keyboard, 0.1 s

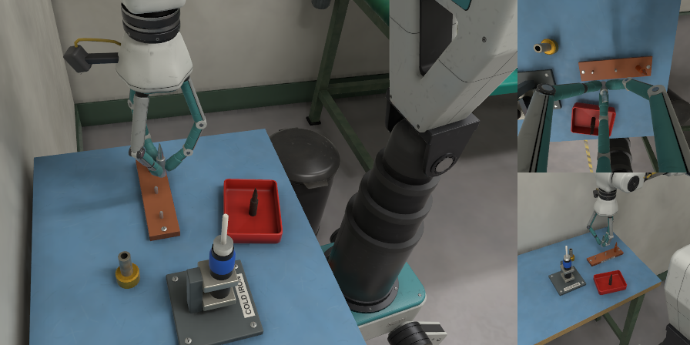R -89 465 460, 0 100 0, 30 0 95, 7, tips 0 -10 199, 9 5 199, -8 5 199. Camera 565, 7 71 70, 99 -10 0

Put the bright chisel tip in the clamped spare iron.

> d11 r16 s17 q1 x7
